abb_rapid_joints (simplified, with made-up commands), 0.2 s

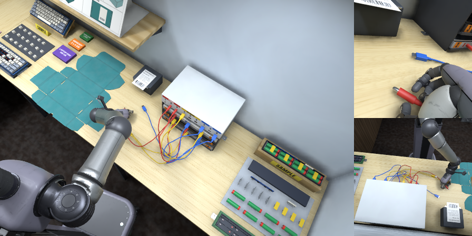R joints 83 2 46 73 50 69 -6, 563 -8 -2, 43 19 -88, 40 -92 0, 12, tips 15 22 90, 15 57 91, 5 36 62, -9 34 55. Torso joints 834. Base. Camera 81 -424 1130, 44 12 -89, 36 -93 5
MoveAbsJ [82.8,1.6,45.5,73.0,50.1,68.9,-5.7], v10, fine, tool0;
g_MoveTo 11.8;
Set_thumb [15.1,22.1,90.5];
Set_index [14.6,56.7,91.2];
Set_middle [5.3,36.4,61.9];
Set_ring [-8.7,33.6,55.2];
Set_torso [833.7];
Set_base [0.0,0.0,0.0];

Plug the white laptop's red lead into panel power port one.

MoveAbsJ [82.6,1.5,45.5,72.8,50.1,68.8,-5.8], v10, fine, tool0;
g_MoveTo 5.5;
Set_thumb [14.1,27.1,90.5];
Set_index [14.6,52.7,91.3];
Set_middle [5.4,36.4,62.0];
Set_ring [-8.8,33.5,55.2];
Set_base [-0.1,0.0,0.0];
